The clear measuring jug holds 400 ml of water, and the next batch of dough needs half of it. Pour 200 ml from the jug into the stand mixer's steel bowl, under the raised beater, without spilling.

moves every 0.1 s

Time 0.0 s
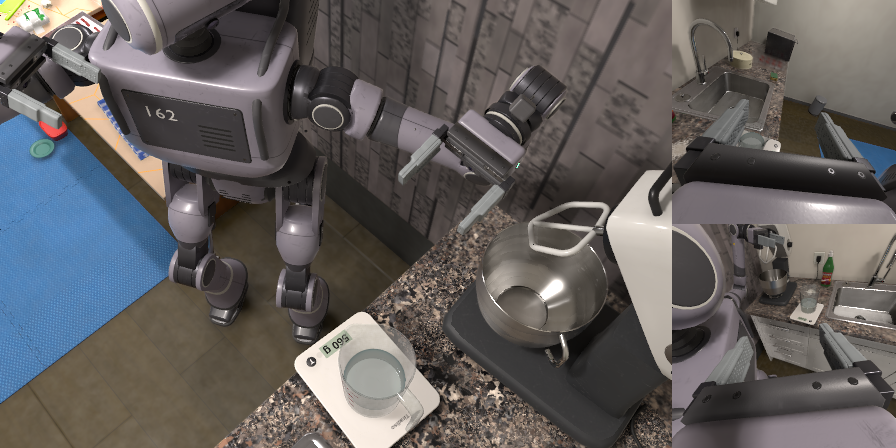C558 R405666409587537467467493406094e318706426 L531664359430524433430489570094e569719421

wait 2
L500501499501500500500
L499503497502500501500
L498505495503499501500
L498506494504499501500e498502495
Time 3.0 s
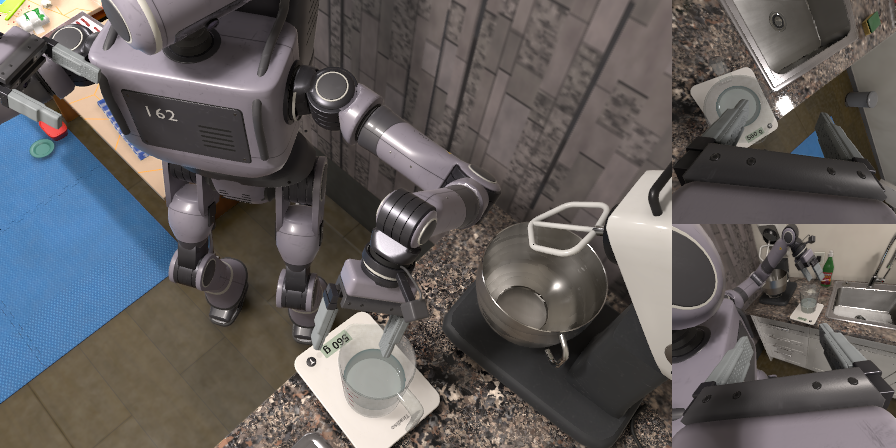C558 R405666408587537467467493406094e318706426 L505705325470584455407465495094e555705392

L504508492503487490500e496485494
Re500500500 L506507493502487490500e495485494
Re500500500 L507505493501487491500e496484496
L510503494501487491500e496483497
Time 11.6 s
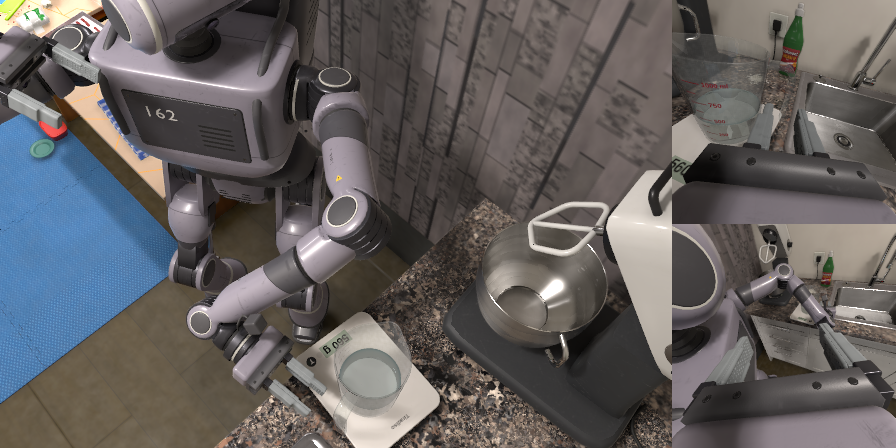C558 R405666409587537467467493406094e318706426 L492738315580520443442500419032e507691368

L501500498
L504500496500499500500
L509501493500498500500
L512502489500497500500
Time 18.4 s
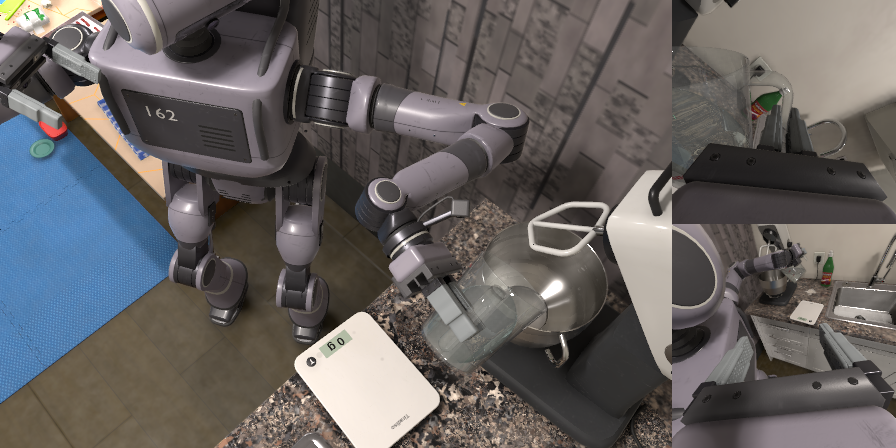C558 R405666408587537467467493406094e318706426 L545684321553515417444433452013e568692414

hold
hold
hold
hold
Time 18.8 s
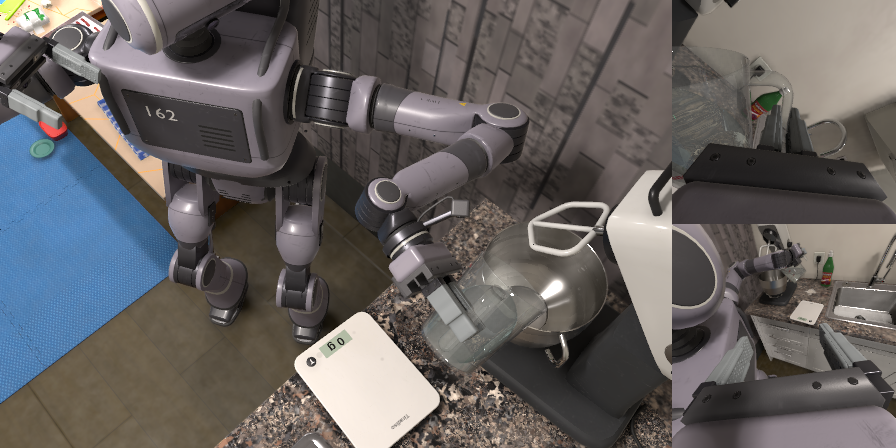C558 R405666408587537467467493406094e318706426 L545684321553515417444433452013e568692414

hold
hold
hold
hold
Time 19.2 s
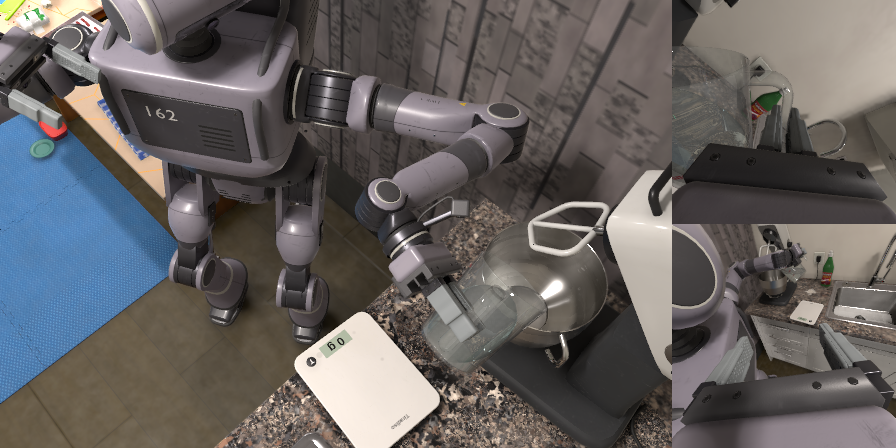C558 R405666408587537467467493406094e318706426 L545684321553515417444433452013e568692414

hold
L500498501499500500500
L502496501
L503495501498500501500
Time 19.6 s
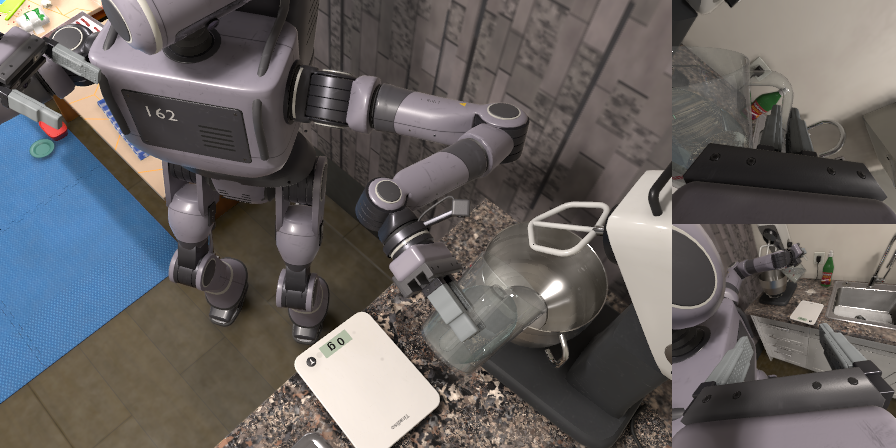C558 R405666408587537467467493406094e318706426 L546684321553515416444432453013e568693414

L503495501498500501500
L503495502497501501500
L504494502497501501500
L504494503497500502500
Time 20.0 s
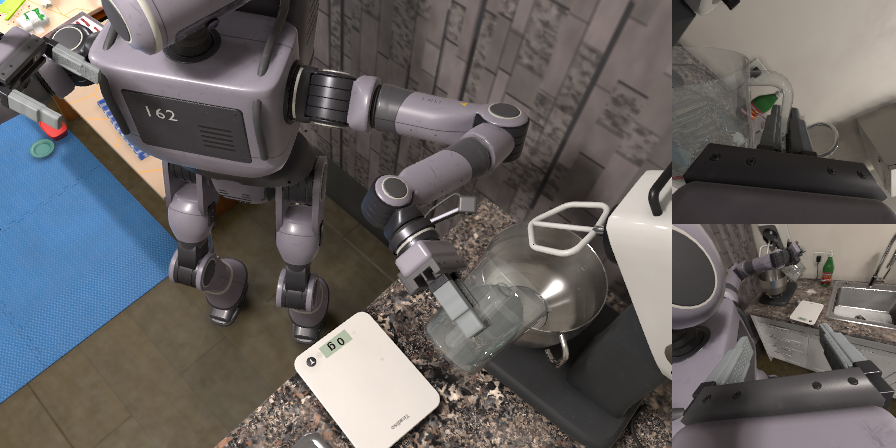C558 R405666408587537467467493406094e318706426 L547682321552512415446429456013e569695416

L504494503497500503500
L504494503496500503500
L504493503496500503500
L504494504496500503500
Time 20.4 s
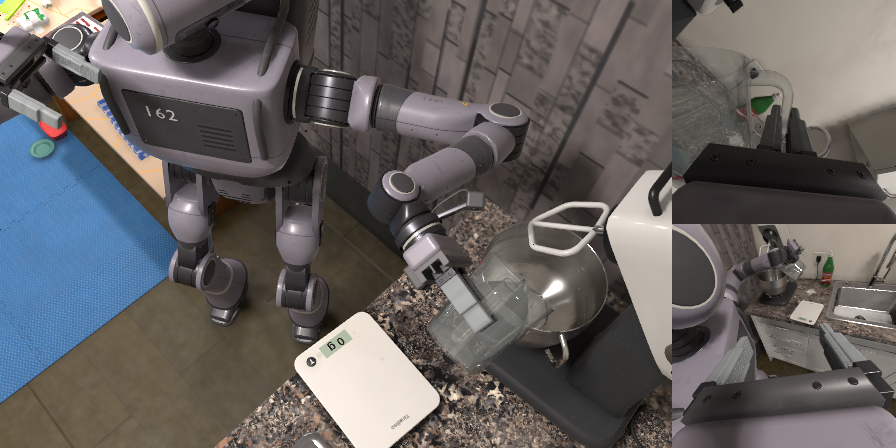C558 R405666408587537467467493406094e318706426 L550680323551510415450423461013e570696418

L504494504496500503500
L504495504496500504500
L503495503497500504500
L503496503497500503500
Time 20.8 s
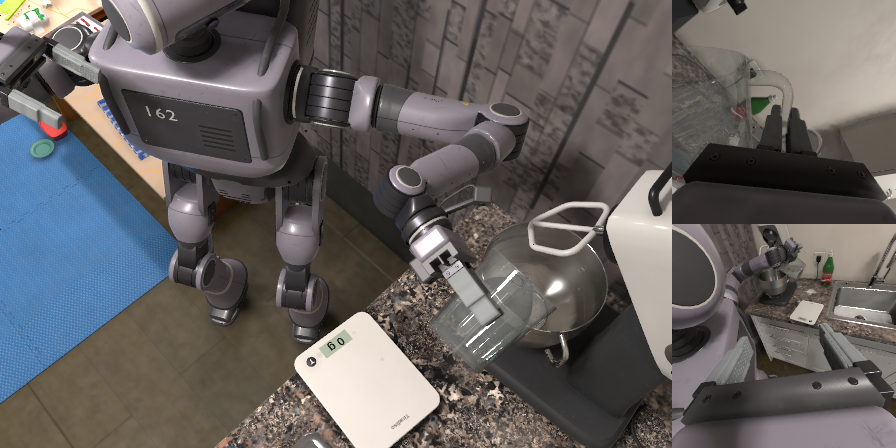C558 R405666408587537467467493406094e318706426 L551678324551509414455418465012e571698419

L503496503497500502500
L503496504498500502500
L502496503498500503500
L502497503498500502500
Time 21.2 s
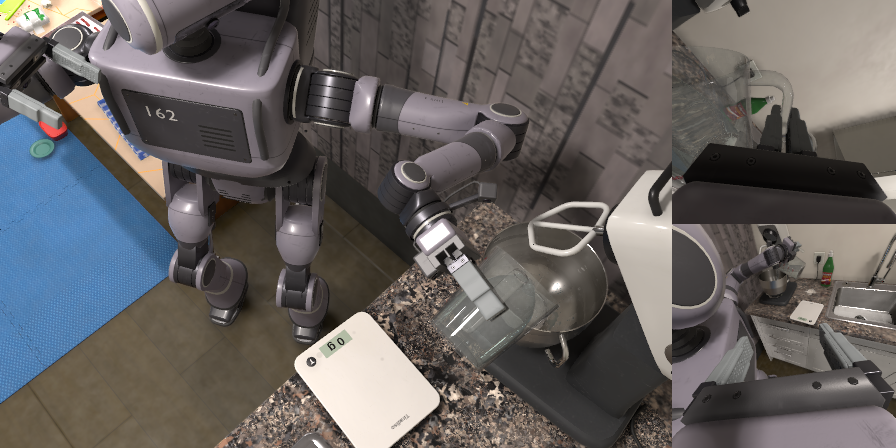C558 R405666408587537467467493406094e318706426 L553677325551507414458415468012e571700421

L502497502498500501500
L501498502499500501500
L500498501499500501500
L500498501
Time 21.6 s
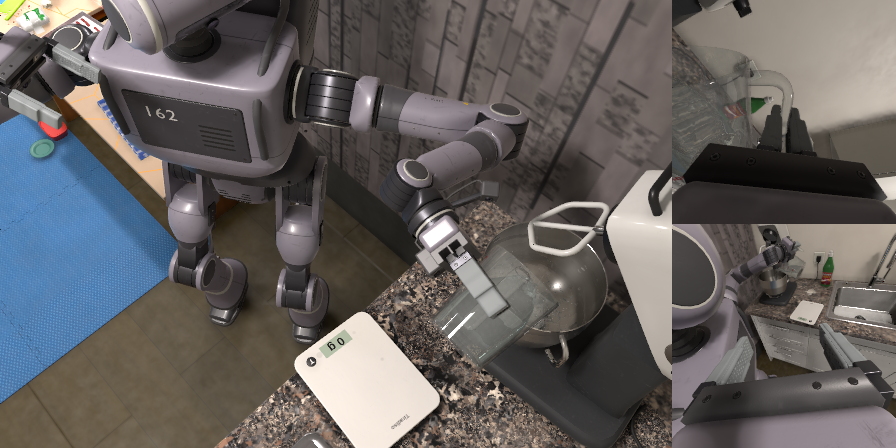C558 R405666408587537467467493406094e318706426 L553677326550507414461413470012e571701421

L501498501500500500500
L501499501500500501500
L500499501
hold
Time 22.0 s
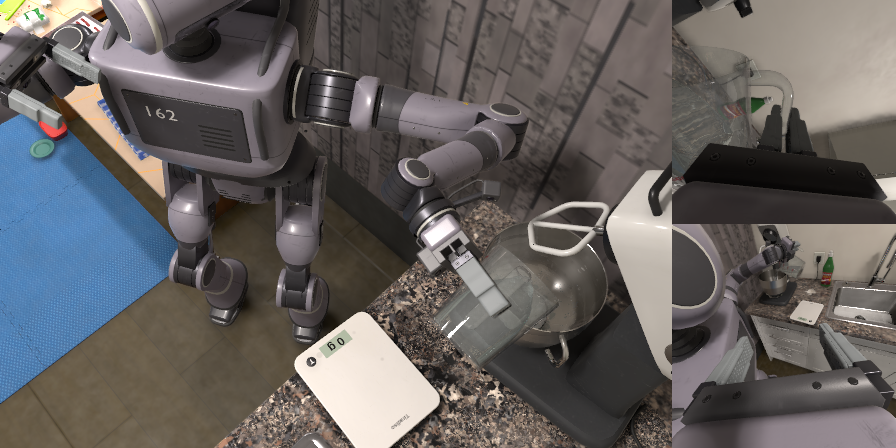C558 R405666408587537467467493406094e318706426 L554677326550507414462412471012e571701422

hold
hold
hold
hold
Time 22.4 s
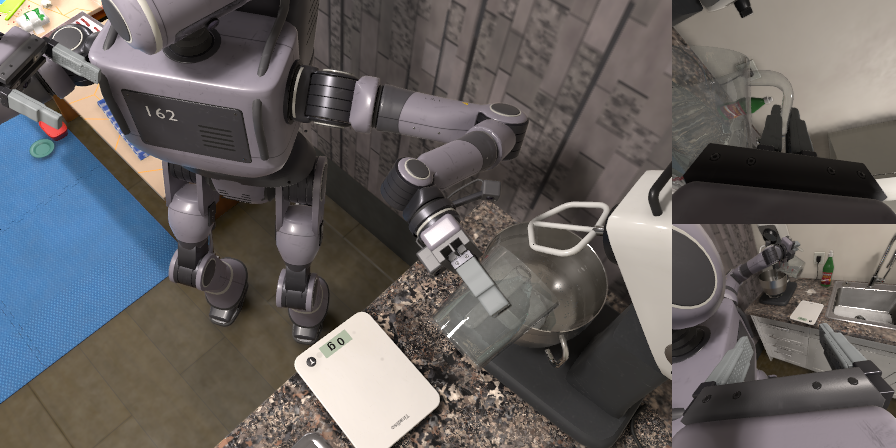C558 R405666408587537467467493406094e318706426 L554676326550507414462412471012e571701422

hold
hold
hold
hold
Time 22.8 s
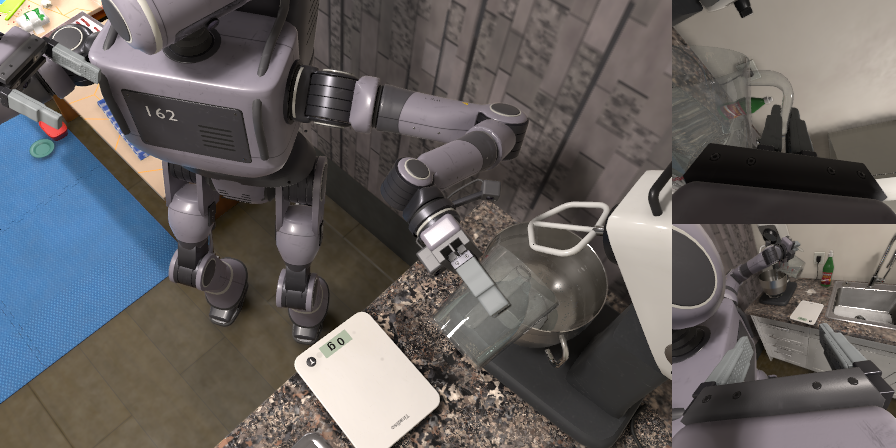C558 R405666408587537467467493406094e318706426 L554676326550507414462412471012e571701422

hold
hold
hold
hold
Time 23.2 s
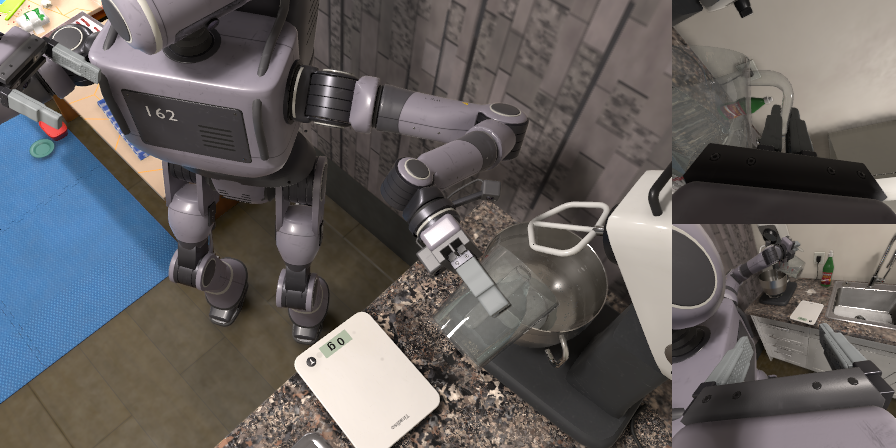C558 R405666408587537467467493406094e318706426 L554676326550507414462412471012e571701422

hold
hold
L500498501499500500500
hold
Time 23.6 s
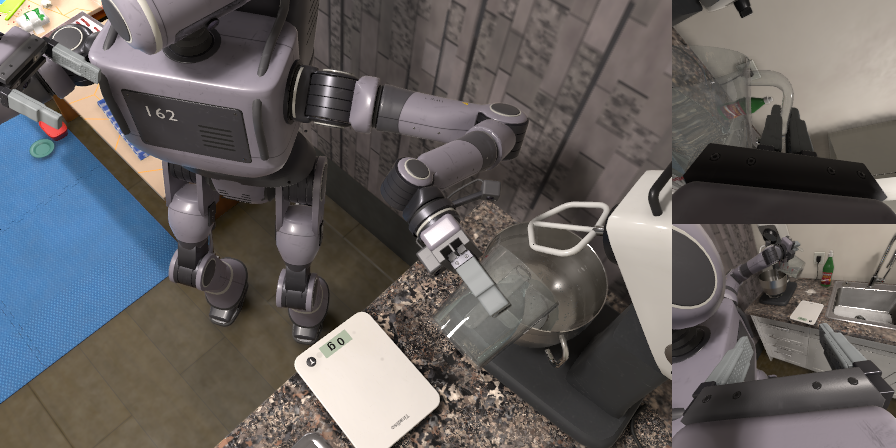C558 R405666408587537467467493406094e318706426 L554676326550507414462412471012e571701422

hold
L500500500501500499500
L499501499502500498500
L498502498502500497500
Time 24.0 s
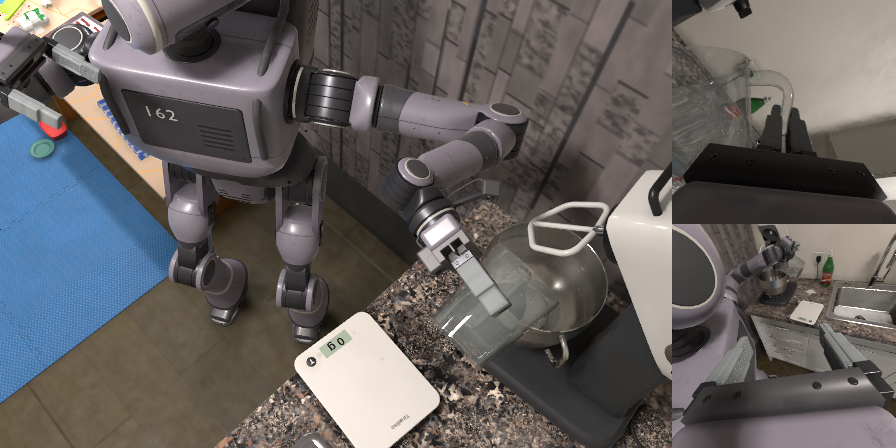C558 R405666408587537467467493406094e318706426 L554676326550507414461413470012e571701422

L496503497503500496500
L495504496505500495500
L494506495506500494500
L493507495507500492500
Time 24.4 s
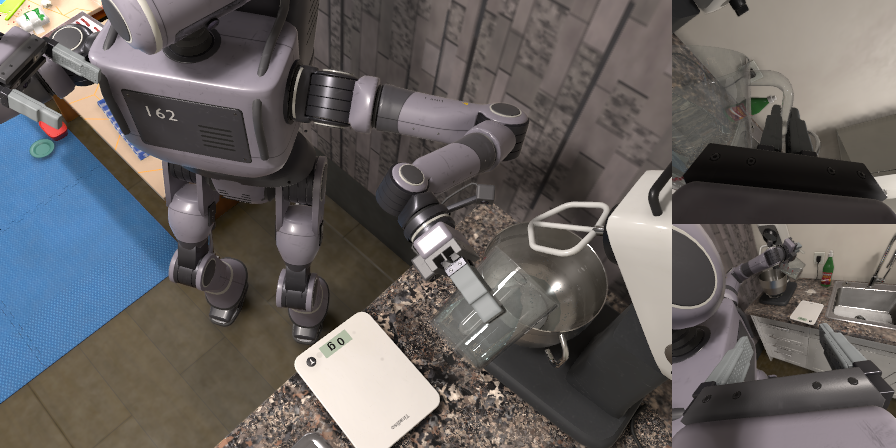C558 R405666408587537467467493406094e318706426 L552679324551508414455418465012e571699420

L493507495507500492500
L493507494507500492500
L492508493507500491500
L492508493508500491500
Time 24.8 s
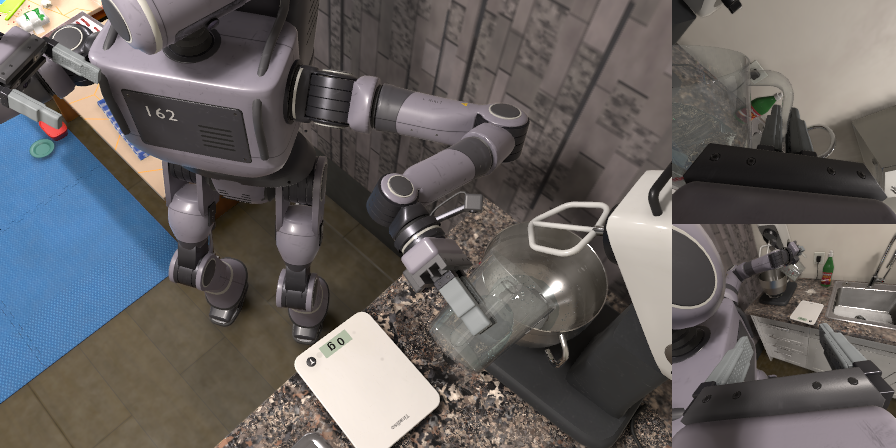C558 R405666408587537467467493406094e318706426 L549682322552511415445428457012e570696417

L491508493508500491500
L491509493508500491500e495487491
L490511492508500490500
L489511491509500490500
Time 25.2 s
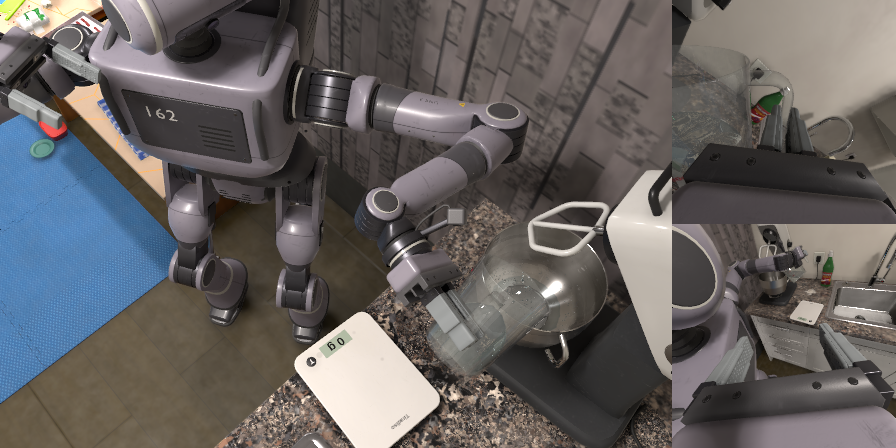C558 R405666408587537467467493406094e318706426 L545686318554513417437441450012e567691412

L487515489509500490500
L486517488509500490500
L484520487510500489500
L482521487510500489500
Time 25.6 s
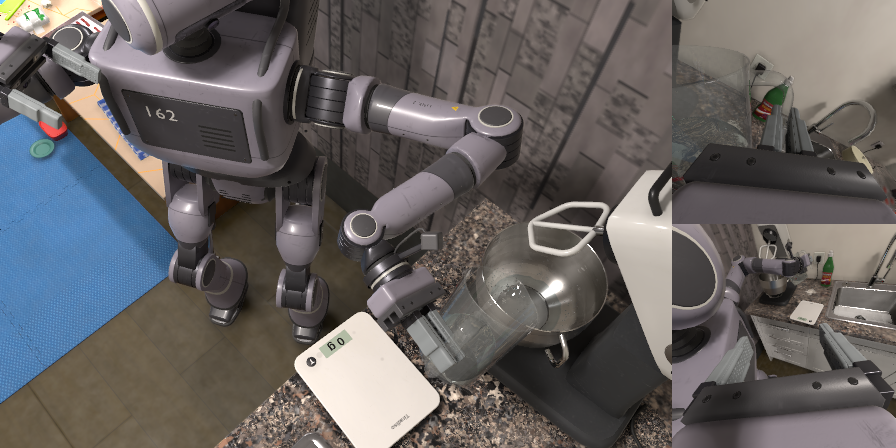C558 R405666408587537467467493406094e318706426 L539694313556516419429458443012e563685405

L480521487510499489500e480484475
L479522489509498489500e475484472
L476523490509497490500e469484469
L473524492510495490500
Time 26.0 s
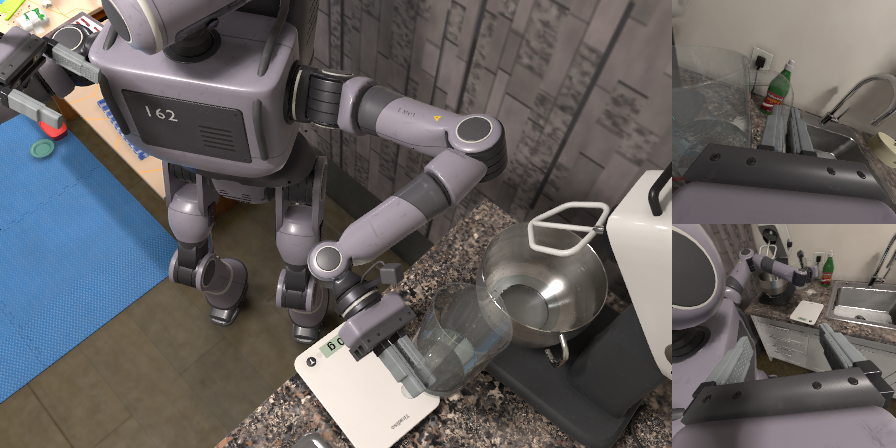C558 R405666408587537467467493406094e318706426 L529704308561518422426477437012e552679394

L472523494509494490500
L471524495508494491500
L472526496508494492500
L473528497508494492500
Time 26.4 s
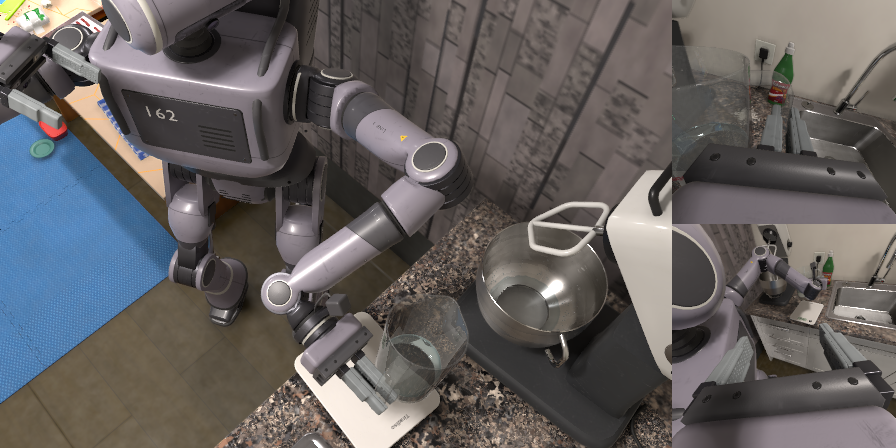C558 R405666408587537467467493406094e318706426 L517714306570518431430494429012e536678380

L476529497507495492500
L479529497506496493500
L483528498505497495500
L487526499504498496500e477513489
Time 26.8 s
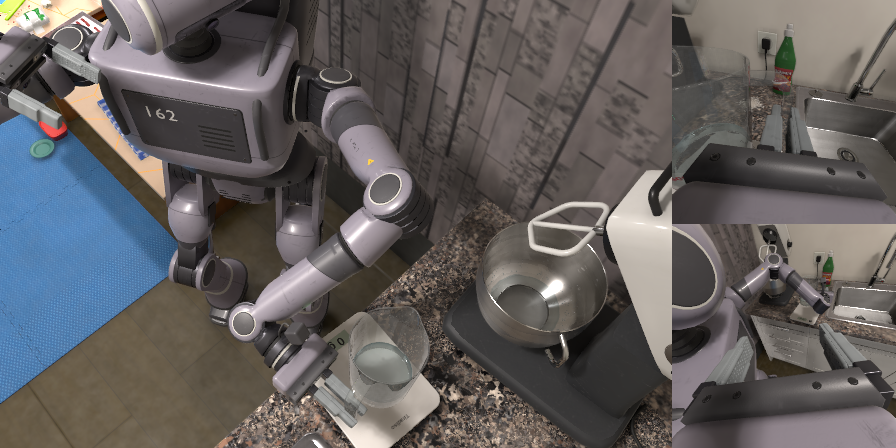C558 R405666408587537467467493406094e318706426 L508727305576517437435507424012e522684372

L491523499503498497500e482512492
L495520500503499498500e487511494
L498517500
L500513500501500499500
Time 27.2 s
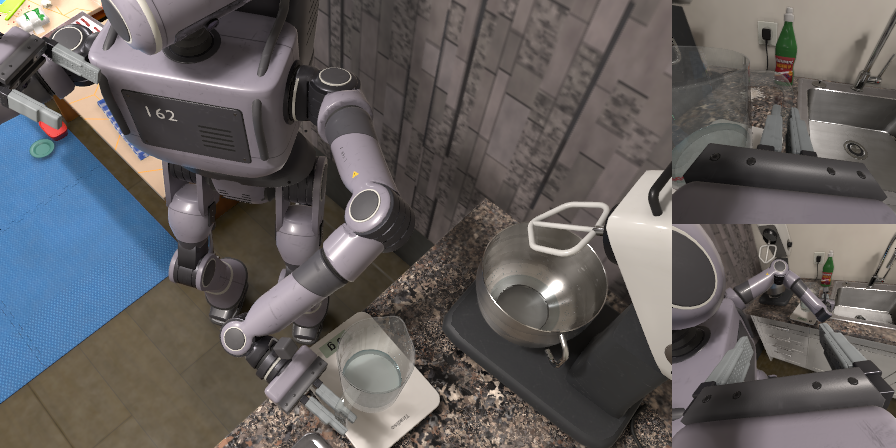C558 R405666408587537467467493406094e318706426 L505736305577517439437510423012e516689370

L499509500
L499506500
L500504501
L500502501
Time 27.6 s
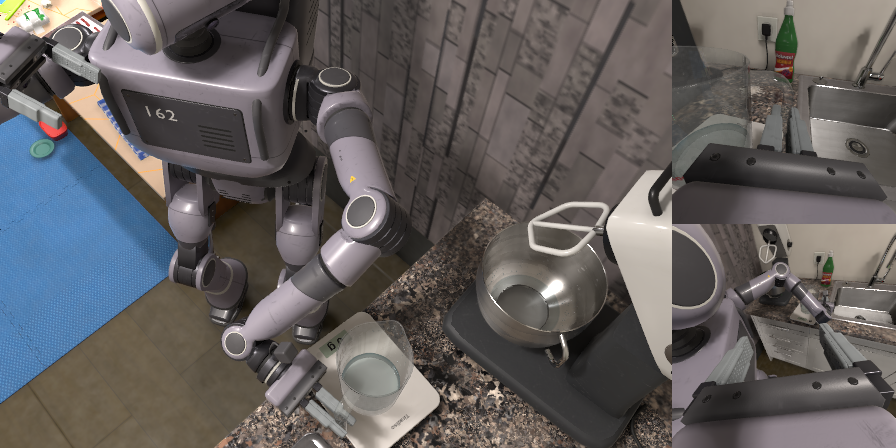C558 R405666408587537467467493406094e318706426 L505740305577517439437510423012e515691369

L500501500
hold
hold
hold
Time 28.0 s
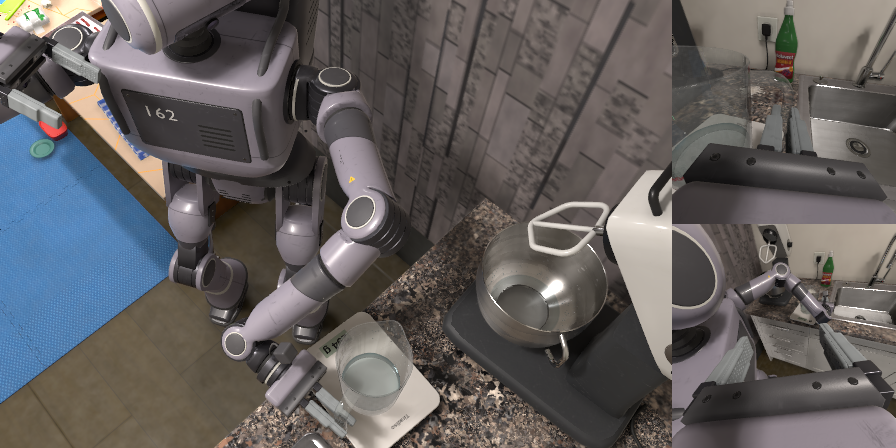C558 R405666409587537467467493406094e318706426 L505740305578516439437511423012e515691369

L500501500500500501519
hold
hold
hold
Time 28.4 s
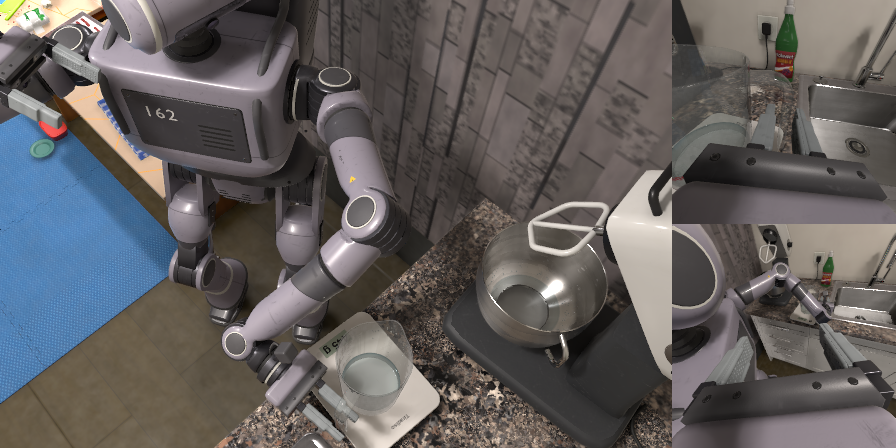C558 R405666409587537467467493406094e318706426 L505740305577517439437510423031e515691369

hold
hold
L499499501
L498499502
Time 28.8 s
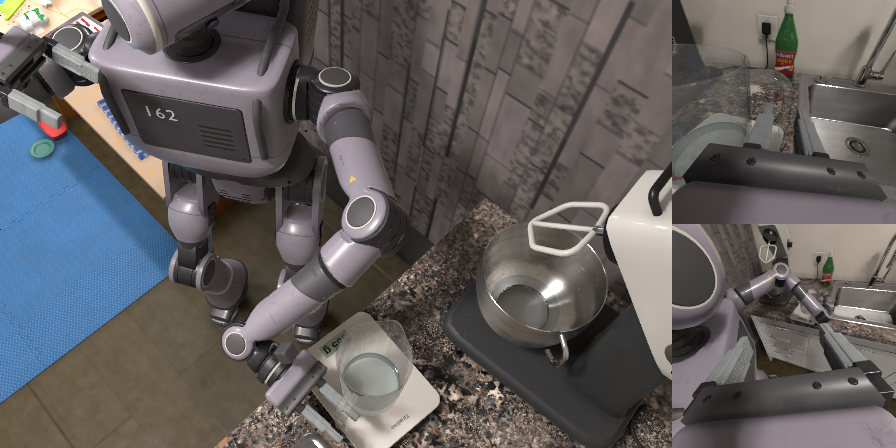C558 R405666409587537467467493406094e318706426 L505740305577517439437510423031e515691369

L495498504
L490498507
L486497511
L483496514
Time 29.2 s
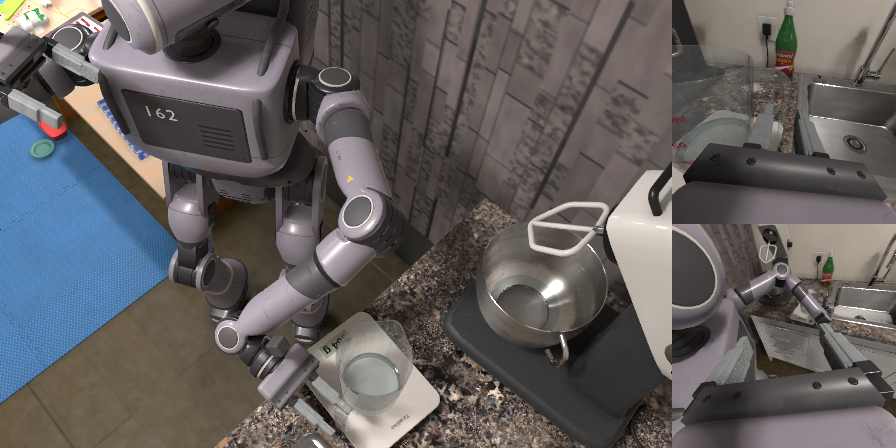C558 R405666408587537467467493406094e318706426 L501739308577517439437510423031e513691369

L481492514501501502505
L480489514502502504500
L481486513504504507514
L482482512505505510500e505476506
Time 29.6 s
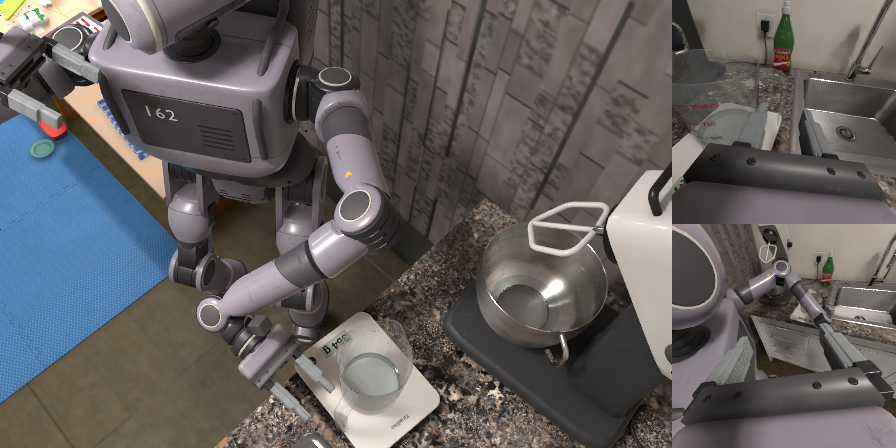C558 R405666408587537467467493406094e318706426 L493735314574524437434509426045e513688369

L483480512505506511508e506471508
L482480512505506511500e508476508
L484482511505506511507
L486484509505505510500
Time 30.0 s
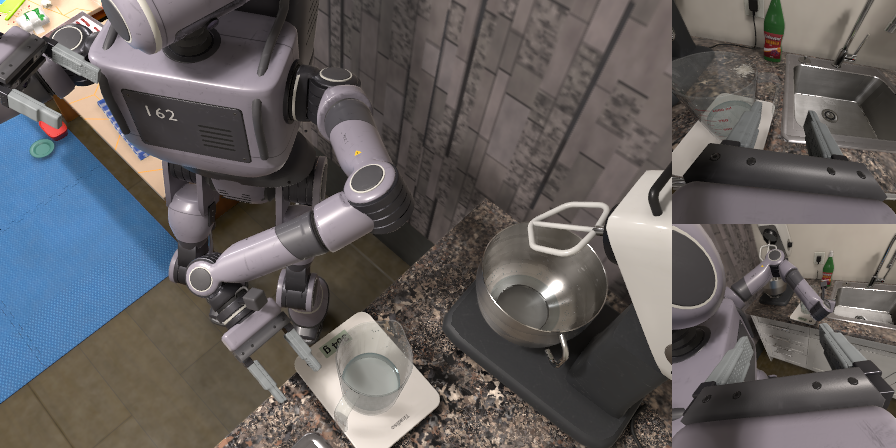C558 R405666409587537467467493406094e318706426 L486727319563540433426503432060e516678372

L489487507504504507500
L493492504502502504500
L497497501
hold
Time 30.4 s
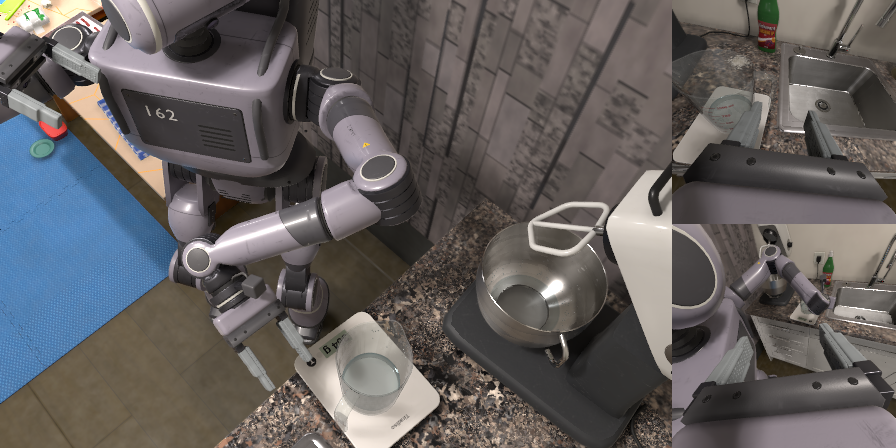C558 R405666409587537467467493406094e318706426 L482723321557547432424500435060e518676374

hold
hold
hold
hold
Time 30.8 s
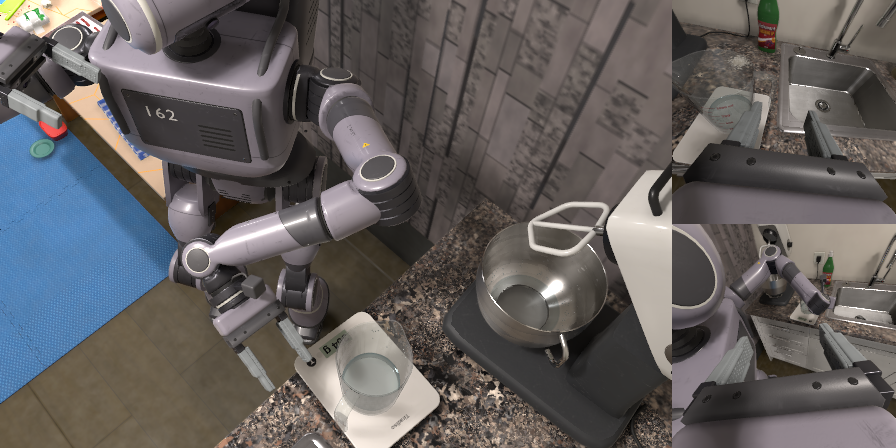C558 R405666409587537467467493406094e318706426 L482723321557547433424500435060e518676373

hold
hold
hold
hold
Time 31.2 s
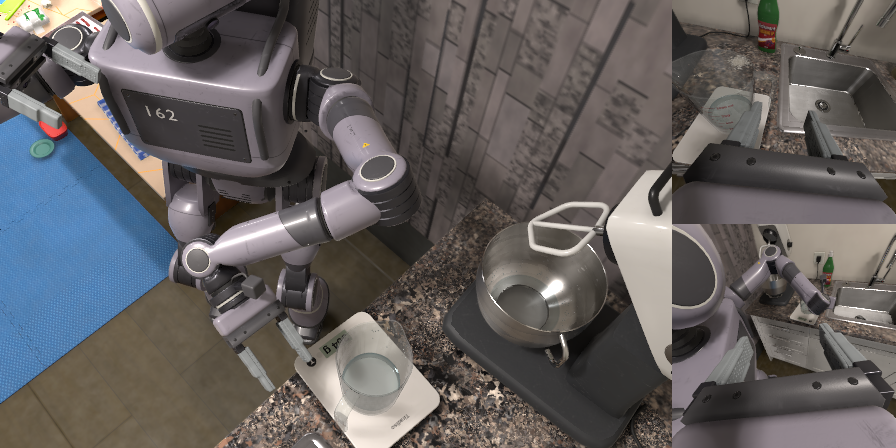C558 R405666409587537467467493406094e318706426 L482723321557547433424500435060e518676373

hold
hold
hold
hold
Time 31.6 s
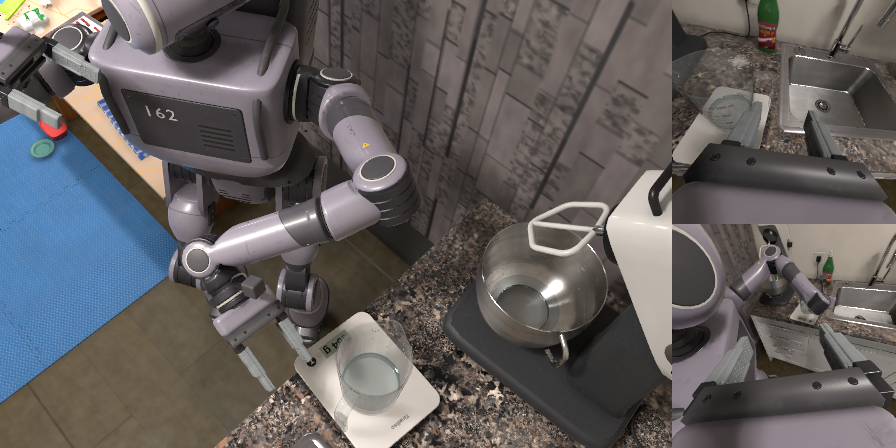C558 R405666409587537467467493406094e318706426 L482723321557547433424500435060e518676373

hold
hold
hold
hold
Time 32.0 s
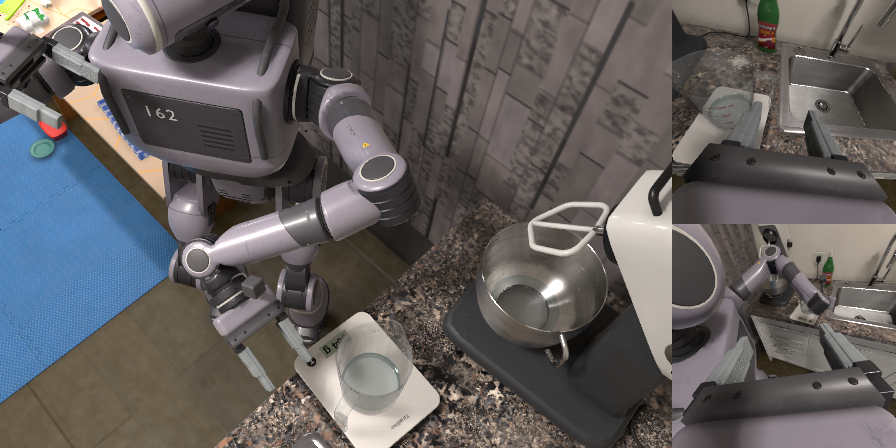C558 R405666409587537467467493406094e318706426 L482723321557547433424500435060e518676373

done
